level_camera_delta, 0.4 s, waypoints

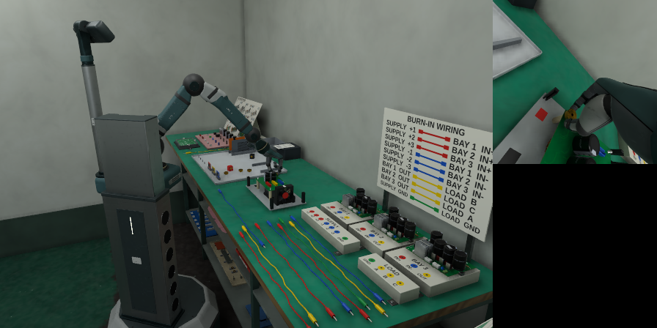R 126 651 1713, 3 99 -10, 95 0 31, 8, tips 13 30 124, 15 62 125, 6 44 64. Base. Camera 1527, -1 33 94, 100 3 0

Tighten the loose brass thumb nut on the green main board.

R500499497518525504492t505522493i504479491m500501499
